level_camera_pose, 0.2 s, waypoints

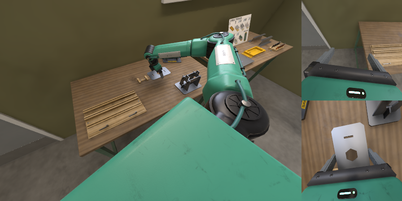R 66 536 669, 33 92 19, 49 1 -87, 100. L -596 332 74, -26 63 73, 95 5 30, 110. Base. Head -41 54. Camera 631, 0 81 59, 100 0 0
R517634417533592519549501413100 L351583269474563573595505530110 B500500500 E500500

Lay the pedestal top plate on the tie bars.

R529629415533592520548501412090 L351583268474563573595505530110
